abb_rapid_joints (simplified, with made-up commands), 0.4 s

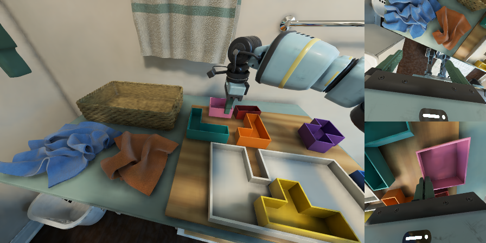R joints 142 23 -95 63 -79 95 -39, 662 -179 55, 1 1 -100, 98 -19 1, 2. L joints 21 138 54 98 140 -104 45, 414 264 287, 0 0 -100, 0 -100 0, 110. Torso joints 218. Base. Camera 257 0 326, 78 0 -63, 0 -100 0
T_ROB_R: MoveAbsJ [141.9,22.8,-95.2,62.8,-78.8,95.3,-39.0], v10, fine, tool0;
T_ROB_R: g_MoveTo 2.2;
T_ROB_L: MoveAbsJ [20.5,137.6,54.3,98.2,140.2,-103.8,45.4], v10, fine, tool0;
T_ROB_L: g_MoveTo 110.0;
Set_torso [218.1];
Set_base [0.0,0.0,0.0];

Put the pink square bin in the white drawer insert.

T_ROB_R: MoveAbsJ [147.0,26.5,-92.4,72.3,-75.8,100.1,-32.3], v200, fine, tool0;
T_ROB_R: g_MoveTo 0.3;
Set_base [-0.1,0.0,0.0];
